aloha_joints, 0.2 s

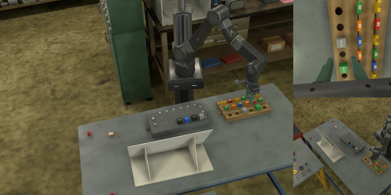R joints -45 45 71 0 65 121, 514 354 119, 0 -1 -100, -97 -24 0, 39. Torso joints 501. Base. Camera 1976 -102 1406, -76 -8 -64, -2 100 -9
[-0.778, 0.777, 1.237, -0.007, 1.126, 2.105, 0.35, 0.501, 0.000, 0.000, 0.000]

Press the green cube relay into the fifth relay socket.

[-0.845, 0.831, 1.163, -0.003, 1.144, 2.170, 0.35, 0.501, 0.000, 0.000, 0.000]
